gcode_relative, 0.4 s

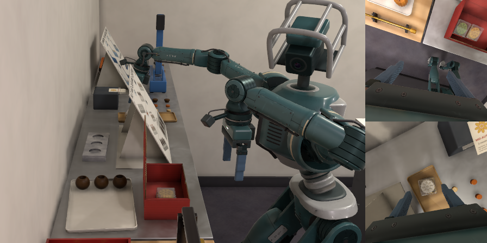R 508 -624 974, 24 -6 -97, -27 -96 0, 75. L 330 299 1076, 2 0 -100, 0 -100 0, 110. Base. Camera 697 1471 1633, -18 -92 -34, -98 18 5

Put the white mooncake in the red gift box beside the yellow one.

T1 G91 G1 X0.3 Y-0.2 Z-53.4 A0.0 B0.0 C-0.5 S75.0
